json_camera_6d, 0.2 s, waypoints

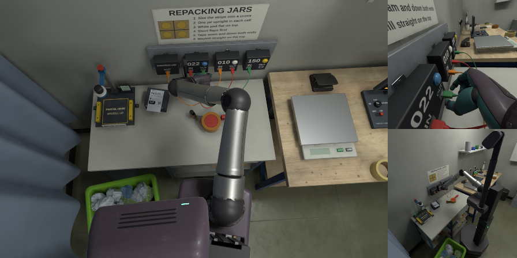R 49 -279 1284, 6 -43 90, 100 6 -4, 13, tips 14 27 125, 15 67 125, 6 43 69, -10 41 63, -22 40 56. Base. Camera 1353, 0 -32 -95
{"arm": {"position": [0.049, -0.279, 1.284], "rotation": [0.036, -0.901, -0.433, 0.998, 0.058, -0.037], "gripper": 0.013, "thumb": [0.014, 0.027, 0.125], "index": [0.015, 0.067, 0.125], "middle": [0.006, 0.043, 0.069], "ring": [-0.010, 0.041, 0.063], "little": [-0.022, 0.040, 0.056]}, "base": [0.000, 0.000, 0.000]}

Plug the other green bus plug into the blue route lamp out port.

{"arm": {"position": [0.049, -0.269, 1.283], "rotation": [0.048, -0.864, -0.501, 0.997, 0.071, -0.027], "gripper": 0.013, "thumb": [0.015, 0.027, 0.125], "index": [0.015, 0.067, 0.125], "middle": [0.006, 0.043, 0.071], "ring": [-0.010, 0.040, 0.066], "little": [-0.021, 0.039, 0.058]}, "base": [0.000, 0.000, 0.000]}
